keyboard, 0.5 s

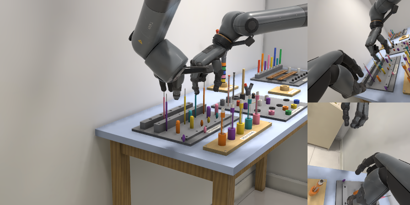R 154 323 1268, -3 100 2, -93 -2 -36, 36, tips 17 9 124, 26 78 125, 6 44 75, -13 40 66. L 55 284 1094, 10 86 50, 8 50 -86, 14, tips 17 -32 124, 25 -62 124, 6 -62 125, -14 -63 121. Camera 491, 0 28 96, 100 1 0

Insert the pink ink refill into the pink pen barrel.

R> a63 f3 w71 k1 e8 l1 x25 thumb 0 13 0 index -2 -13 0 L> x1
